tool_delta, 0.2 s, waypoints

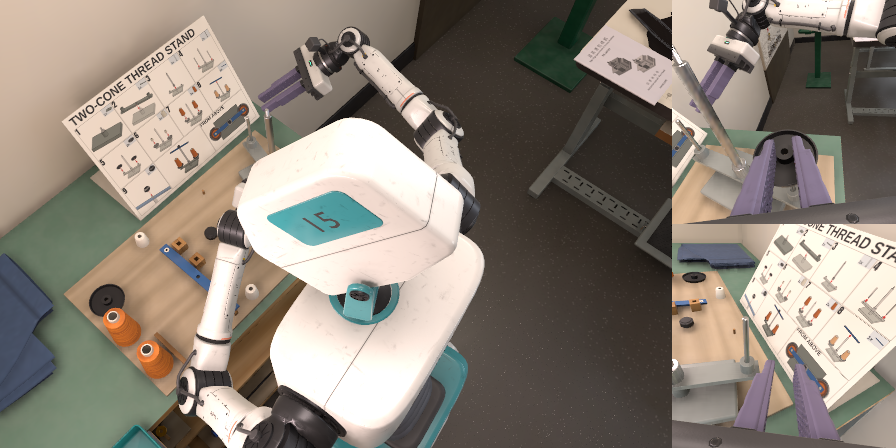R -157 1186 990, -81 54 -23, -27 -1 96, 24. L -72 1132 735, 36 53 77, 90 0 -43, 21. Base. Camera 1334, 1 88 48, 100 -1 0

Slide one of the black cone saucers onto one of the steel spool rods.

R500500500 L493500504501500499488 B500500500
